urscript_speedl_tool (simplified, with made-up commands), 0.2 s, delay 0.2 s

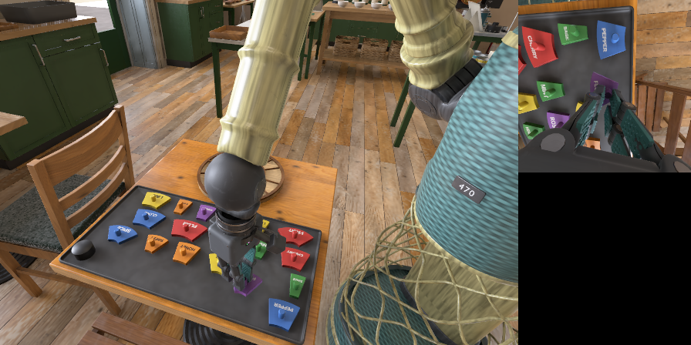R -28 476 299, -1 100 0, -62 -1 -79, 12. Base. Camera 1299, 2 61 80, 100 -3 0

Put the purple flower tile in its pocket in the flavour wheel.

speedl(in_tool([-0.163, -0.201, -0.007, 0.02, 0.01, -0.89]), a=5)
rq_move(255)
set_base([0.000, 0.000, 0.00])
